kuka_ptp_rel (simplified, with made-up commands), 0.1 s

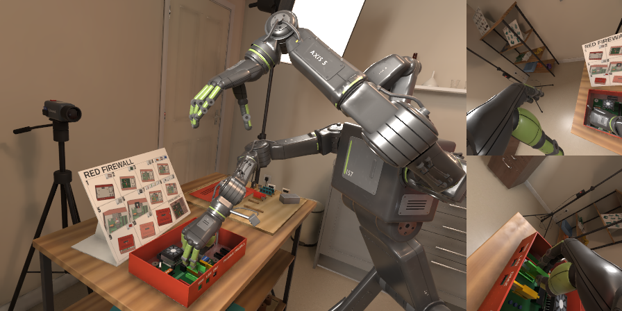R joints 74 13 -92 73 46 -49 28, 601 33 72, 19 -14 -97, 72 69 5, 6, tips 15 35 124, 24 55 125, 6 56 126, -10 43 56, -22 42 51. L joints 111 23 -69 72 71 -99 45, 578 122 478, 0 0 -100, -100 0 0, 96, tips 15 12 123, 21 -106 124, 4 -106 125, -13 -107 122, -28 -104 102. Torso joints 442. Base. Camera 708 723 568, -25 -93 -25, -97 23 11

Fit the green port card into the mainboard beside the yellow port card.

R: PTP_REL {A1 -0.25, A2 0.01, A3 -0.05, A4 0.17, A5 -0.41, A6 0.00, A7 0.32}
R: GRIP(0.0)
